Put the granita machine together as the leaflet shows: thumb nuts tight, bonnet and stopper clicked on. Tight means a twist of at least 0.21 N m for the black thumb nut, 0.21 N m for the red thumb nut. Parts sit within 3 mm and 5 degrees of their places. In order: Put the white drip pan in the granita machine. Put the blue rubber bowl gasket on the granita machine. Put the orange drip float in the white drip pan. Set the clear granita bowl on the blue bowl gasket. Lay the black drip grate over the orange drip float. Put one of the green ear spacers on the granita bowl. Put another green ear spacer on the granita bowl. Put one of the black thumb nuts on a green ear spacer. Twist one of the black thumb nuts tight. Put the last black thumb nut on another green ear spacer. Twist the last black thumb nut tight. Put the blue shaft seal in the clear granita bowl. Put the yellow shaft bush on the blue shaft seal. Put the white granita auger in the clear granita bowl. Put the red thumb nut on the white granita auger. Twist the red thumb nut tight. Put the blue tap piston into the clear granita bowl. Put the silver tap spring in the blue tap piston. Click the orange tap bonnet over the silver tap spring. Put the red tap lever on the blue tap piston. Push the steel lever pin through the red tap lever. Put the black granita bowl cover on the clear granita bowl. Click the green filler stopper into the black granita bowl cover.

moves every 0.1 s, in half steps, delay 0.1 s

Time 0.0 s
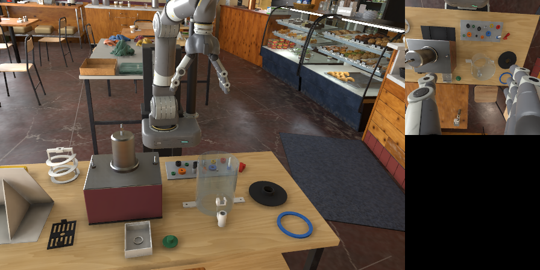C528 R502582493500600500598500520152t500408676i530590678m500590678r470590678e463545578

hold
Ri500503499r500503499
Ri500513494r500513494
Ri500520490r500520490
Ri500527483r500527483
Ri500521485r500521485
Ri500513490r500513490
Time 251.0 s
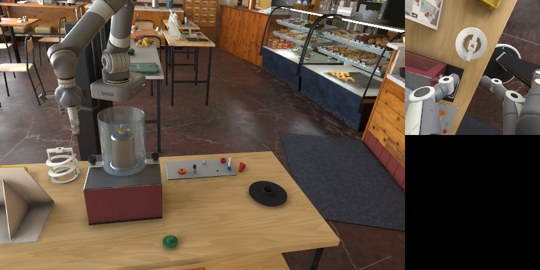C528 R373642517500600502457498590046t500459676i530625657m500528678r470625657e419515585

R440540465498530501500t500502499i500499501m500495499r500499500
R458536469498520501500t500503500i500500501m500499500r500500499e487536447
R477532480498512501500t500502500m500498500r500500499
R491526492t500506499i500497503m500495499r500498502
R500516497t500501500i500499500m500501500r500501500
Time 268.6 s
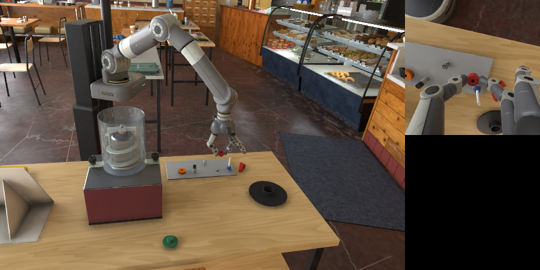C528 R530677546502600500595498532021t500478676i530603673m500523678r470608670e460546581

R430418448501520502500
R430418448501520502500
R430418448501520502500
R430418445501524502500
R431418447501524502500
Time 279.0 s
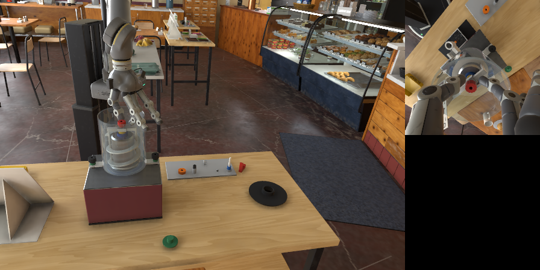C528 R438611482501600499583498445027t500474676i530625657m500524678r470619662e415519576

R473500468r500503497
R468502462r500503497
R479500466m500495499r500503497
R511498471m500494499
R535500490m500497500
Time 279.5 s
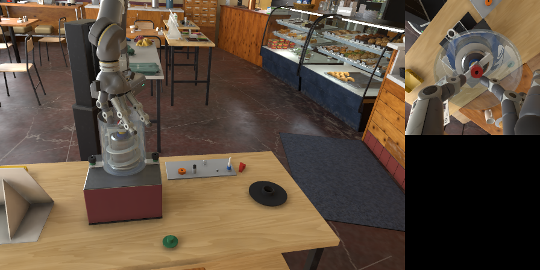C528 R432611474502600499583498445028t500474676i530625657m500525678r470616664e413522571

R538502516m500499500
R530498532m500501500
R536498540r500506495
R524500534
R489502529t500506498
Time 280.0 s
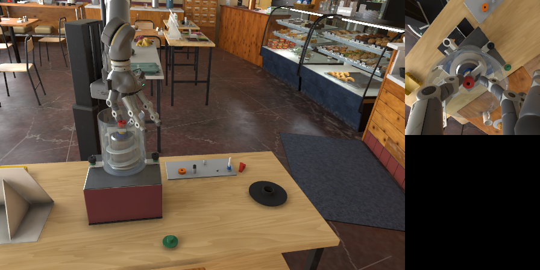C528 R440611480501600499583498445031t500470677i530625657m500524678r470617664e416522573

R464502512t500505498r500505496
R463500485t500501499r500505496
R473500468r500505496
R468502462r500504496
R479500466t500499501m500495499
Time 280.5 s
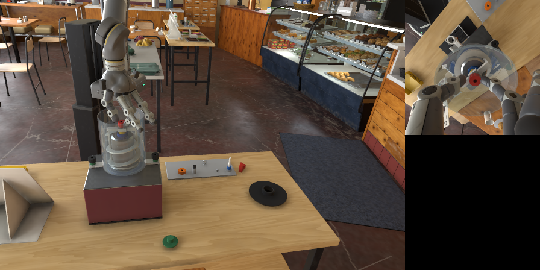C528 R434611478502600499584498445031t500474675i530625657m500528679r470623659e413520574

R511498471m500494499r500503497
R535500490m500497499
R538502516m500500499
R530498532m500501500r500504496
R535498539t500503499
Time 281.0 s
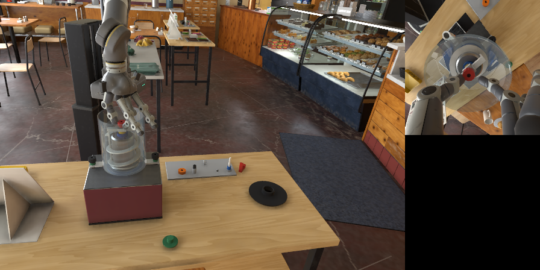C528 R436611475501600499583499445030t500470677i530625657m500523677r470622659e415524570

R522500536t500505499
R489502529t500507498
R470502520
Rt500501499
R500500503t500499500
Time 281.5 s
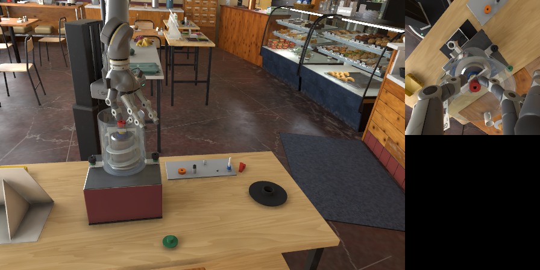C528 R437612483502600499583498445026t500475676i530625657m500524678r470622660e414519577

hold
hold
hold
R488500484
R476500468
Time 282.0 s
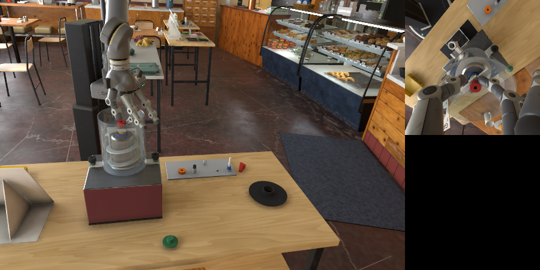C528 R437612483501600499583498445027t500474676i530625657m500524678r470622660e414518577

R469500463
R470500465m500496499
R497500470m500494499
R526500478m500495499
R538500501m500499500
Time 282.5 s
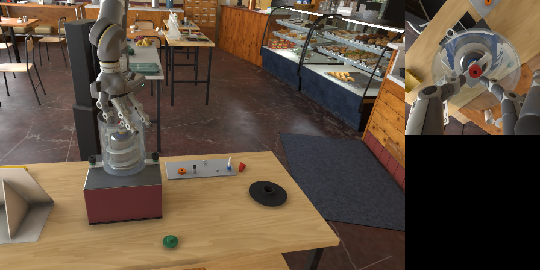C528 R433611474502600499583498445027t500474676i530625657m500524678r470622660e414523570

R532500526
R531498540
R533498540t500504499
R509500531t500506499
R474502522t500506499
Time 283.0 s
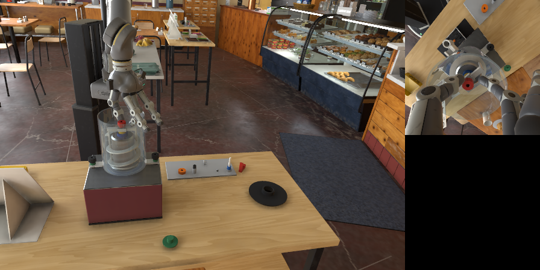C528 R441611480501600499584498445029t500471676i530625657m500524678r470622660e416521574

R462500499t500502500
R469500476
R472502464t500499500
R469502463m500496499
R494498469m500495499
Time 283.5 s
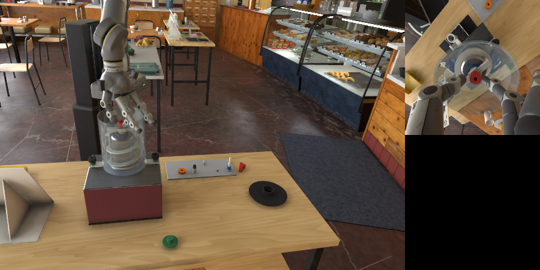C528 R433612477502600499584498445031t500474676i530625657m500528679r470622660e414521573

R526498478m500495499
R540500502m500499500
R532500526
R532498538
R535500539t500504499
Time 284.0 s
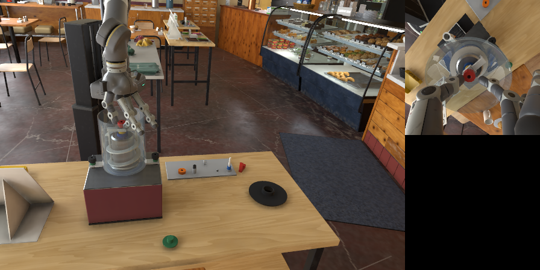C528 R437611476501600499583499445030t500470677i530625657m500523678r470622660e415523571

R509502531t500506499
R474502522t500506499
R460498501t500503500
R467500477t500501500
R471502462t500499500
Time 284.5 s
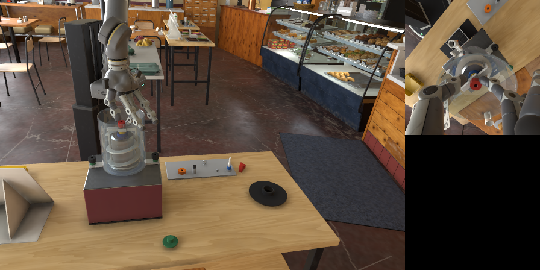C528 R436611481502600499584498445029t500475676i530625657m500527679r470622660e414519576

R469502460
R494500469m500494498
R526498478
R540500502m500499500
R532500526m500501500
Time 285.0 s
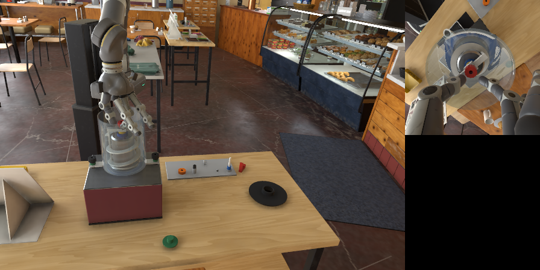C528 R435612473501600499583499445026t500474676i530625657m500523678r470622660e415524569

R532498538
R535500539t500504499
R509502531
R474502522t500506498
R460500501t500503499
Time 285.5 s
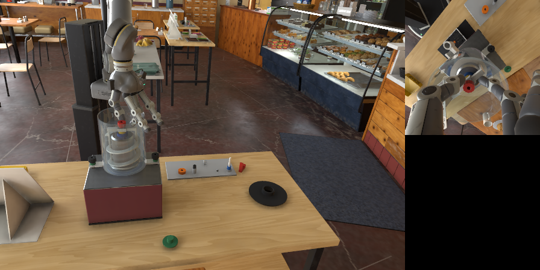C528 R439612482501600499583499445028t500473676i530625657m500524678r470622660e416520575

R469500476t500501500
R472502464t500499501m500498500
R471502462m500495499
R494498469m500494499
R526498478m500495499
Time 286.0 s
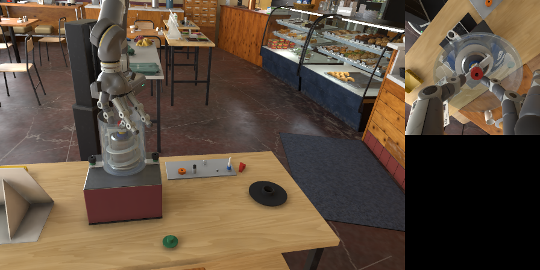C528 R431612475502600499583498445029t500474676i530625657m500525678r470622660e414522572

R538500501m500499500
R532500526m500501500
R531498540
R533500540t500504498
R509502531t500506498
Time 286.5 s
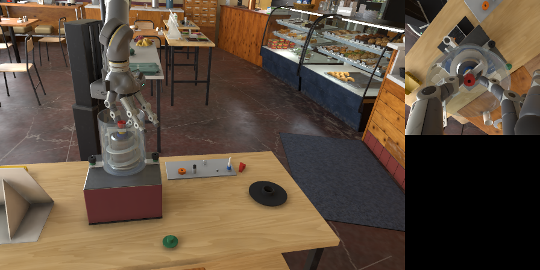C528 R439612479501600499583498445031t500470677i530625657m500524678r470622660e416522572

R474502522t500506498
R462498499t500502499
R469498476t500500501
R472502464t500499501
R471502462m500495499
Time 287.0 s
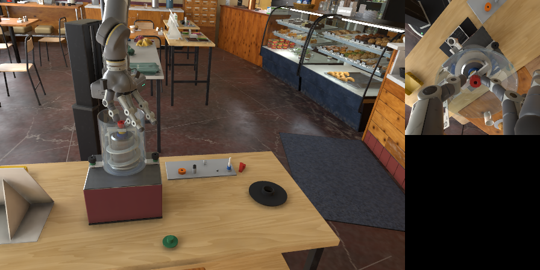C528 R435612479502600499584498445031t500474676i530625657m500528679r470622660e414520575

R494500469m500494499
R526500478m500495499
R540500502m500499500
R532500526m500501500
R532498538
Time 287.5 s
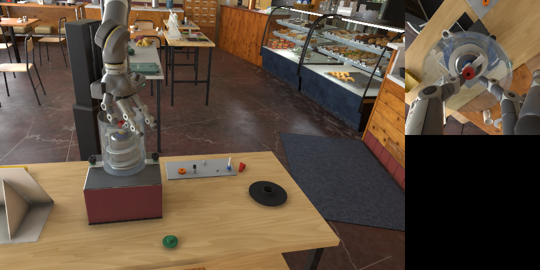C528 R436612474501600499583499445028t500471677i530625657m500523678r470622660e415524569

R533500540t500504499
R509500531t500506498
R474502522t500506498
R462500499t500502499
R469500476
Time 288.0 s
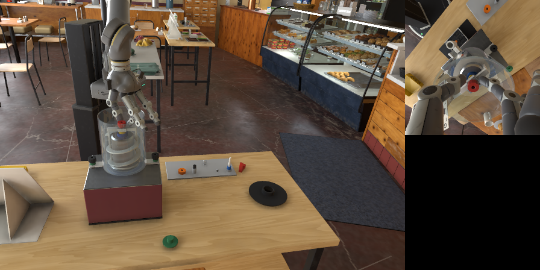C528 R437612482501600499583498445027t500474676i530625657m500524678r470622660e415519576

R472502464e486516473
R472500464t500499500m500495499
R494498469m500494499
R527498479
R540500502m500499500
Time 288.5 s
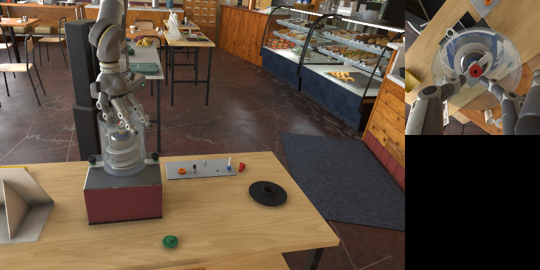C528 R433612474502600499583498445027t500474675i530625657m500524678r470622660e413523570

R532500526m500501500
R531498537t500501500
R535500539t500504500
R509502531t500506499
R474502522t500506499
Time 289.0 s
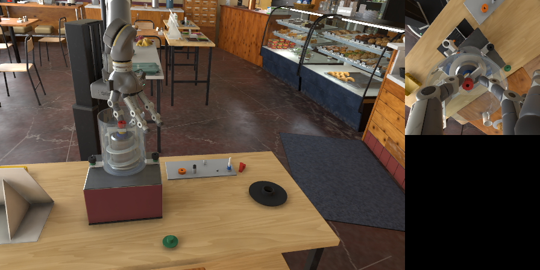C528 R441612480501600499584498445030t500471676i530625657m500524678r470622660e415521573

R462500499t500503499
R467500477t500501500
R470502465t500499500
R472500464m500495499
R493498468m500494499
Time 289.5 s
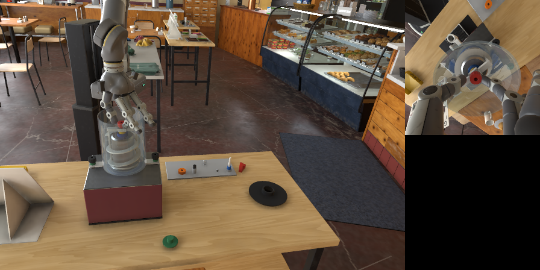C528 R433612477502600499584498445031t500474676i530625657m500529679r470622660e413521573

R526498478m500495499
R540500502m500499500
R531500524
R518498524m500501500
R515500513t500503499
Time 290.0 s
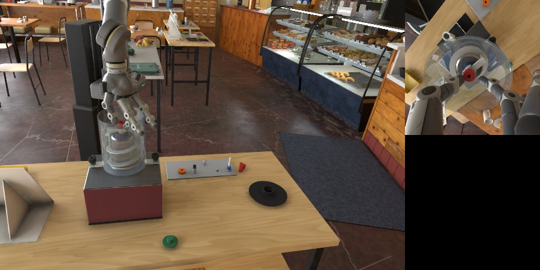C528 R436612475501600499583499445030t500470676i530625657m500523678r470622660e415523570

Rt500505499
Rt500506499
R513500507t500507499
R523500517t500508498
R529500531t500509498
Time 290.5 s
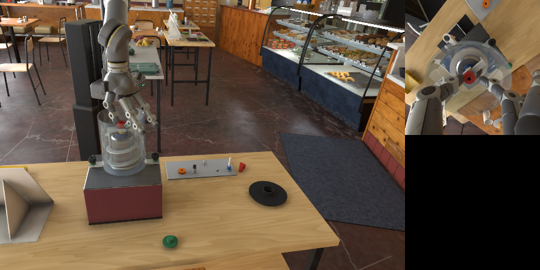C528 R437612476501600499583499445032t500469677i530625657m500524678r470622660e415523571

R511502537t500510498
R480502526t500510498
R462500497t500502499
R465500474t500497500
R470500465t500496501
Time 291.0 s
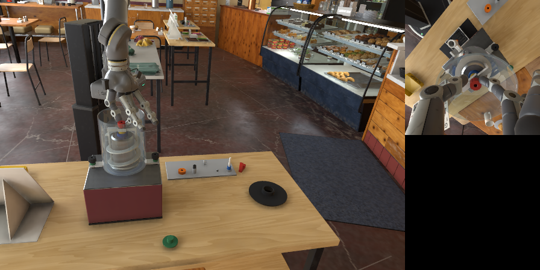C528 R436612481502600499584498445025t500478675i530625657m500526678r470622660e414519576

R469500460m500495499
R493500468m500493499
R528500478t500499500m500496499
R541498501t500499500m500499500
R534500527m500501500
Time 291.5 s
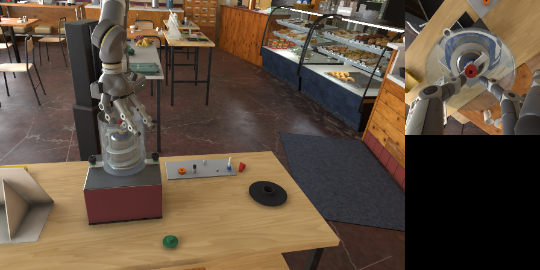C528 R435612473501600500583499445026t500474676i530625657m500523678r470622660e414524569

R531498540
R540500545
R522498531t500504499
R494500515t500506499
R478500497502500503500t500502500
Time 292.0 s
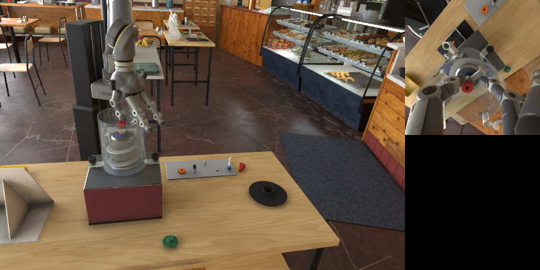C528 R441612481501600499584499445028t500473676i530625657m500524678r470622660e416521575

R481500485504500505500
R488504481504500505500
R491502485504500505500t500504500m500496500r500503497
R494500492t500501500m500495500
Rm500495500
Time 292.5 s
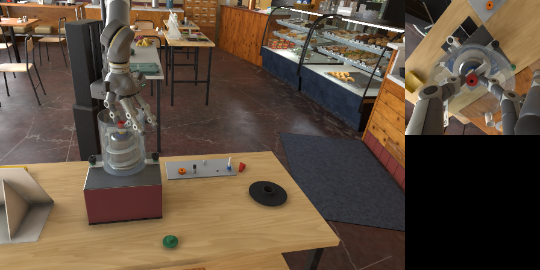C528 R436612478497600502583503445025t500474676i530625657m500522678r470621660e416523571

R500500500t500506498i500498502m500494498r500502498
Rt500514495i500493506m500484493r500499501
Rt500519492i500493506m500475488r500496504
R500498500500504500500t500518493i500492506m500477489r500493505
R499498498500520500500t500519493i500492506m500475489r500492506
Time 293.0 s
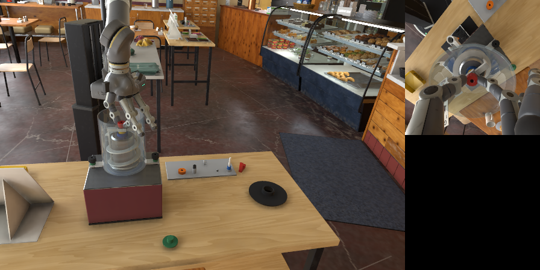C528 R436612478497600502583503445020t500476675i530619662m500520677r470617663e416523571

R499498498500538500500t500519493i500492506m500474489r500492505
R499498498500548500500i500492505m500473488r500492505
R499498498500550500500i500492505r500492505
R499498498500548500500i500492505r500492505
R499498498500544500500i500492505m500474489r500493504
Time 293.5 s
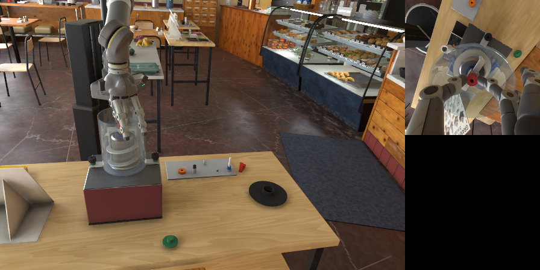C528 R436612478499600503556503417020t500476676i530606670m500520677r470605672e418524571

R500498500500528500500
R500498500
R500498500500504500500
Ri500499500m500475489r500498501
hold
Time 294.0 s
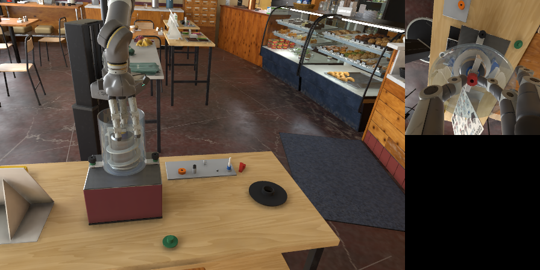C528 R436612478499600503542503409020t500476676i530599675m500520677r470599675e419524571

Ri500498500
Ri500497501
Ri500496501r500499500
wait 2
R499498498501522502500r500498501
R499498498501544502500
R499498498500550500500
R498498501498550501500
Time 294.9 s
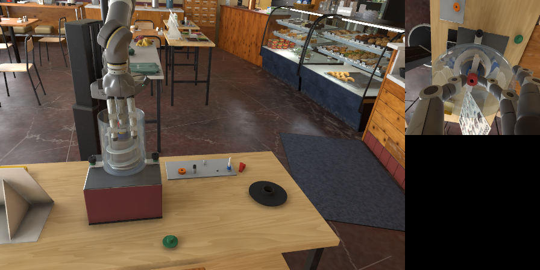C528 R436612477499600504528504404020t500476676i530594676m500520677r470596676e420525571

R500498500498550501500
R500498500500548500500
R500498500500530500500
hold
R500498500500504500500
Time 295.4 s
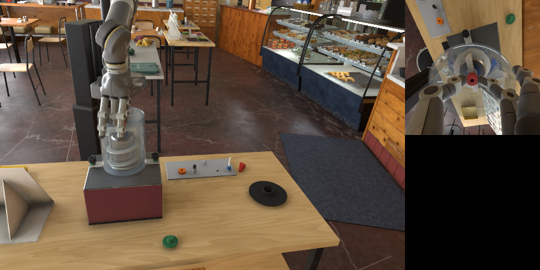C528 R436612477500600503489503401021t500476676i530594676m500520678r470595677e422525572

hold
hold
hold
hold
R503500500502524499500
R503500500502548499500
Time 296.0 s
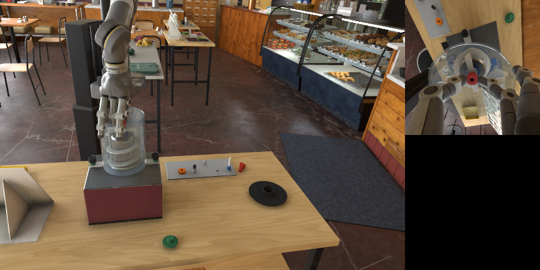C528 R435612477501600503488503401021t500476676i530594676m500520678r470595677e422525572

R504498499500556500500
R507498500500554500500
R508498497500554500500t500518493m500477490
R506500498500552500500
R504500499500532500500
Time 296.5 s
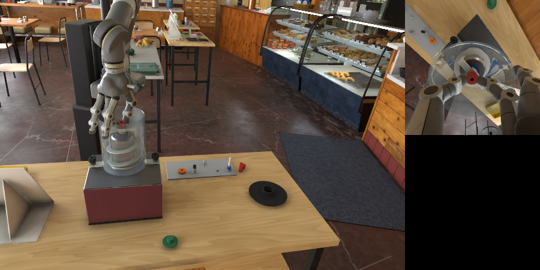C528 R435612478502600503442503418020t500476676i530594676m500519677r470595677e425525573

hold
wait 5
Rt500509497m500487496
Rt500501500m500499500
Rt500498500m500501500
Rt500497500m500502500
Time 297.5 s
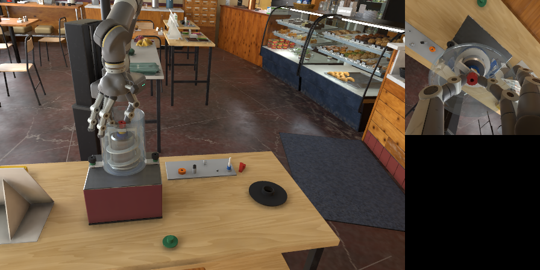C528 R436612478502600502432503427023t500475676i530594676m500521678r470595677e426525573

R500500500
Ri500502499m500501500r500502499
Ri500504498r500504498
hold
R500492500i500504498r500504498
R500478500i500512494m500501500r500514492
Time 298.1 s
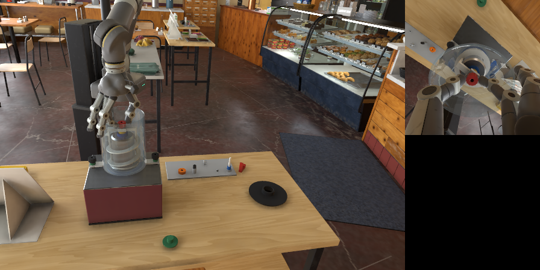C528 R436612478502600503431503427027t500473676i530597674m500523678r470598675e426526573

R498462501i500513493r500516491
R500450503i500514492m500501500r500516489
R501454502i500513492m500501500r500512491
R500468500i500511492m500501500r500508493
R500482500i500508493r500509492
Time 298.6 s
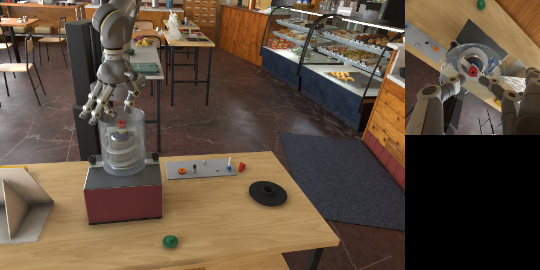C528 R436601478502600502431503427028t500473676i530618663m500524678r470617663e425524574

Ri500505496r500505496
Ri500503497r500505496
Ri500503497
Ri500505496
R500500500i500505496r500502498
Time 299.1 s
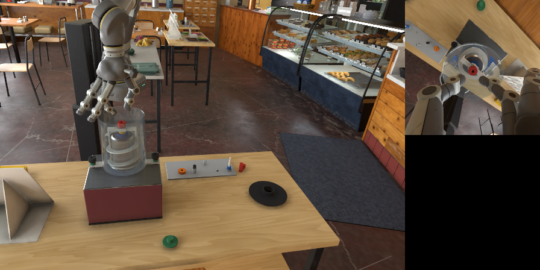C528 R436600478502600502431503427029t500473676i530618663m500525678r470623658e424524574

hold
Ri500504496
hold
R510498503500498500500t500502499m500498499r500502498
R525494506500494500500t500508497i500497502m500489496r500499500
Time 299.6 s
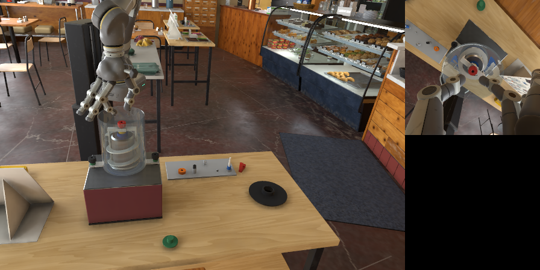C528 R436600478502600502432503427029t500473676i530624657m500525678r470623659e424524574

R547490515500484500500t500502499i500501500m500497499r500502498
R571488523501472502500t500508498i500497503m500490497r500501499
R590490532500460503500t500500501i500502499m500503502r500505495
R603502539501450504500t500503500i500499501m500496500r500503497
R605512545501442504500t500497501i500502498m500505502r500505496
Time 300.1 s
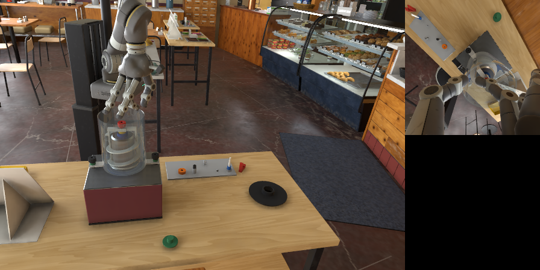C528 R454598484500600503453503412016t500479674i530624658m500517676r470620661e428524577

R605526548501434504500t500498501r500503497
R602536550501430504500r500505496
R596544549498428504500m500502501r500505496
R591548549498426504500
R585550548498426504500r500503497
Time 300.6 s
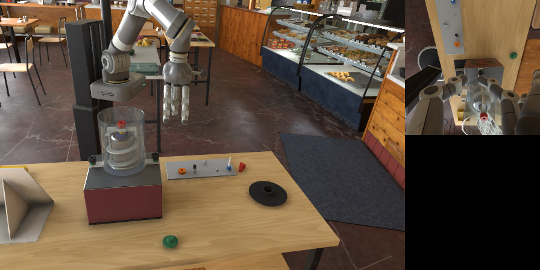C528 R483607497494600501518502402021t500477675i530625657m500521678r470623659e437526581

R581554546497428502500
R578556546496428501500
R577558547496426501500
R573560545496426501500
R571564546496426501500
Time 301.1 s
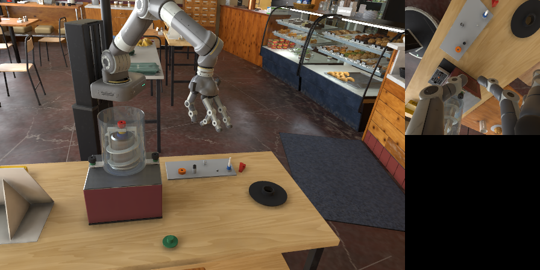C528 R505623510493599493579501439021t500477675i530625657m500521678r470625657e445529585

R571568546494428499500
R572572548494428499500
R573574549495428496500
R572580548495432496500
R569582547495436496500
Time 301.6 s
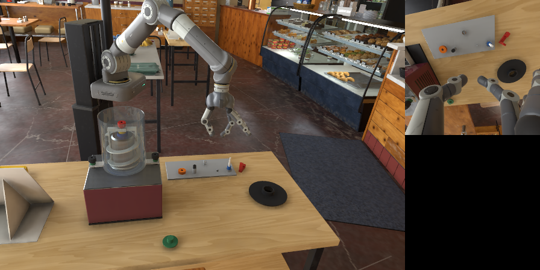C528 R526643523501599486600500505021t500477676i530625657m500521678r470625657e451533586

R564582544498444497500
R555576538498456497500
R540568529498466497500
R525560519499476496500
R513548507499486496500
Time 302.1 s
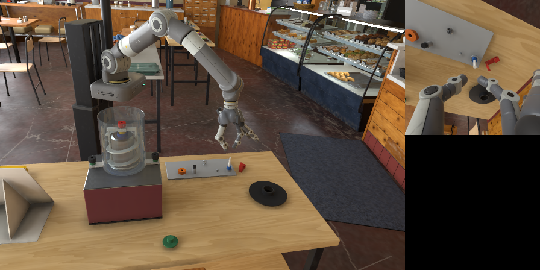C528 R541664534509599486587499549021t500477675i530625657m500521678r470625657e460544584

R503534500
R500520500
hold
hold
hold
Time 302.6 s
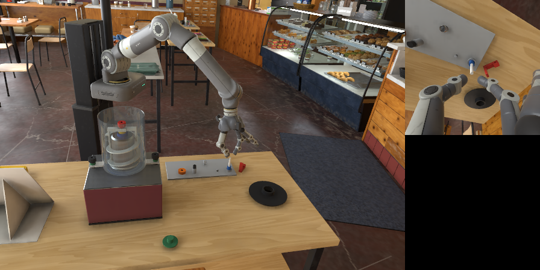C528 R542671534511598486585498552021t500477676i530625657m500521678r470625657e462548582

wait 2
R498508501
R497518500
R499528498
R500532500
R500524500
